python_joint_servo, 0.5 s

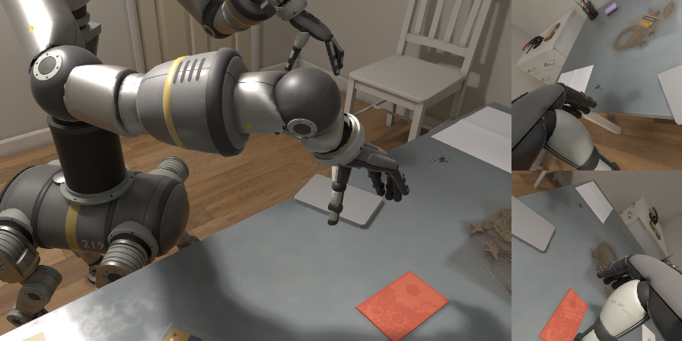R joints 58 47 -26 60 77 -68 -57, 682 -431 177, 12 -11 -99, 71 70 1, 81, tips 13 -10 103, 18 89 104, 3 90 105, -11 90 102, -24 88 86. L joints 54 3 -45 100 7 -102 47, 597 -39 214, -2 0 -100, -100 0 2, 81, tips 13 10 103, 18 -89 104, 3 -89 105, -11 -90 102, -24 -88 86. Torso joints 243. Camera 610 -921 559, -12 81 -57, 99 15 0
right.servo_j([1.011, 0.828, -0.454, 1.048, 1.337, -1.192, -1.000])
right.gripper.move(0.081)
right.move_thumb(0.013, -0.010, 0.103)
right.move_index(0.018, 0.089, 0.104)
right.move_middle(0.003, 0.090, 0.105)
right.move_ring(-0.011, 0.090, 0.102)
right.move_little(-0.024, 0.088, 0.086)
left.servo_j([0.943, 0.059, -0.789, 1.740, 0.129, -1.778, 0.812])
left.gripper.move(0.081)
left.move_thumb(0.013, 0.010, 0.103)
left.move_index(0.018, -0.089, 0.104)
left.move_middle(0.003, -0.089, 0.105)
left.move_ring(-0.011, -0.090, 0.102)
left.move_little(-0.024, -0.088, 0.086)
torso.move(0.243)

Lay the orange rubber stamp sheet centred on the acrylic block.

right.servo_j([0.975, 0.915, -0.330, 1.277, 1.340, -1.219, -0.905])
left.servo_j([0.987, 0.019, -0.752, 1.889, 0.033, -1.891, 0.765])
torso.move(0.192)
